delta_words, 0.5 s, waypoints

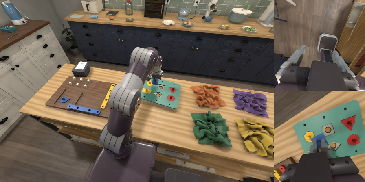R 149 629 615, 14 96 23, 86 0 -52, 15. L -416 565 -226, 0 100 0, 21 0 98, 94. Base. Head -78 51. Camera 752, 0 78 62, 100 0 0

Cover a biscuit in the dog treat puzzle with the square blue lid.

R right 56 down 43 away 4 cw 8 tipright 1 close 7 L right 0 tipaway 0 B500500500
